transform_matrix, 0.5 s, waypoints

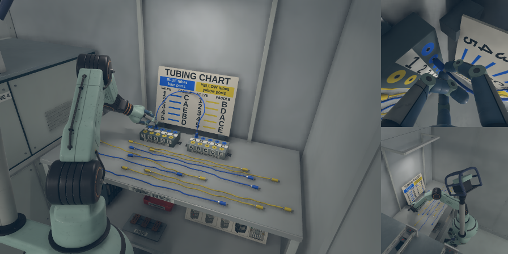R 613 51 77, 47 -67 -57, 34 -46 82, 16, tips 0 28 100, 9 3 143, -9 3 143. Base. Camera -447 -423 712, 84 22 -49, 28 -96 4
matrix: 0.813 0.338 0.474 0.613 0.582 -0.462 -0.669 0.051 -0.007 0.820 -0.573 0.077; gripper: 0.016; thumb: 0.000 0.028 0.100; index: 0.009 0.003 0.143; middle: -0.009 0.003 0.143
base: 0.000 0.000 0.000

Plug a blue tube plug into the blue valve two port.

matrix: 0.813 0.338 0.474 0.613 0.582 -0.462 -0.669 0.052 -0.007 0.820 -0.573 0.064; gripper: 0.014; thumb: 0.000 0.028 0.101; index: -0.008 0.000 0.134; middle: 0.008 -0.001 0.132
